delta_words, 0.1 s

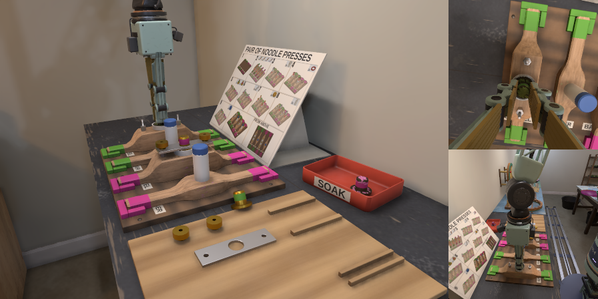R -190 234 877, 0 100 0, 43 0 -91, 22. Camera 329, -1 37 93, 100 3 0

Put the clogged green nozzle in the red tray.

R right 1 up 25 near 2 tipaway 0 close 8
